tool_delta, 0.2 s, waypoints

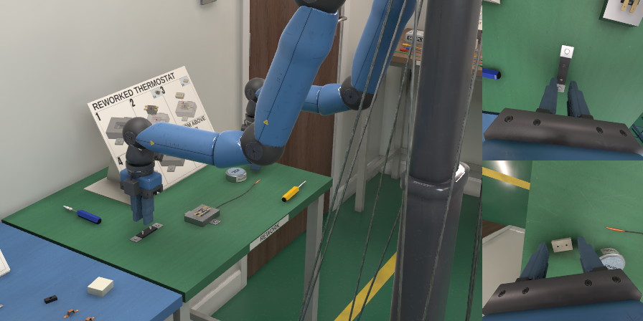R 51 894 2003, 0 100 0, -11 0 -99, 54. L -237 863 1598, 0 100 0, 84 0 -55, 22. Base. Camera 916, 0 41 91, 100 -1 0

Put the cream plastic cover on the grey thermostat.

R500500507500500500500 L500500500 B500500500
